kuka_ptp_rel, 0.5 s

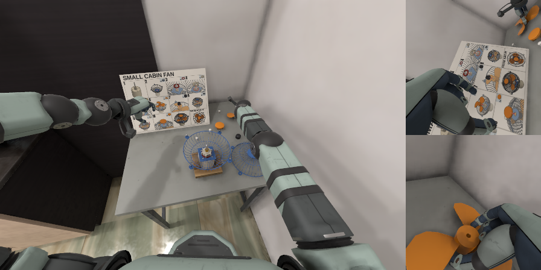R joints 93 -7 -5 24 22 -30 57, 775 -209 21, 36 24 -90, 53 -85 -1, 34, tips 13 7 104, 13 72 105, 5 36 62, -8 34 55. L joints 165 38 11 121 7 6 -56, 542 225 212, 41 1 -91, -79 50 -35, 31, tips 13 -9 104, 13 -69 105, 5 -37 62, -8 -34 56. Torso joints 629. Base. Camera 133 3 560, 66 1 -75, 2 -100 0

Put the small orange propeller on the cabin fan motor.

R: GRIP(24.7)
R: SET_thumb({thumb_x 0.0, thumb_y 7.5, thumb_z 0.0})
R: SET_index({index_x 0.0, index_y -7.8, index_z 0.0})
L: GRIP(31.0)
